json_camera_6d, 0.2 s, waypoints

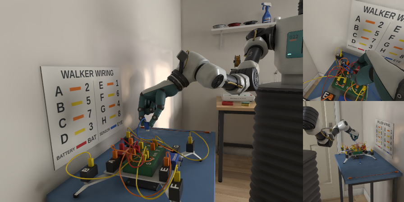R -11 60 518, -19 95 -25, -94 -11 31, 1, tips 15 36 125, 16 59 126, 7 45 64, -10 43 57, -22 41 52. Base. Camera 324, -4 -99 -16
{"arm": {"position": [-0.011, 0.060, 0.518], "rotation": [-0.268, -0.300, -0.916, -0.944, -0.109, 0.312], "gripper": 0.001, "thumb": [0.015, 0.036, 0.125], "index": [0.016, 0.059, 0.126], "middle": [0.007, 0.045, 0.064], "ring": [-0.010, 0.043, 0.057], "little": [-0.022, 0.041, 0.052]}, "base": [0.000, 0.000, 0.000]}

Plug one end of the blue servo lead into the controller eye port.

{"arm": {"position": [-0.007, 0.097, 0.520], "rotation": [-0.314, -0.406, -0.859, -0.920, -0.096, 0.381], "gripper": 0.000, "thumb": [0.016, 0.045, 0.122], "index": [0.017, 0.050, 0.123], "middle": [0.007, 0.045, 0.064], "ring": [-0.011, 0.043, 0.057], "little": [-0.021, 0.041, 0.052]}, "base": [0.000, 0.000, -0.001]}
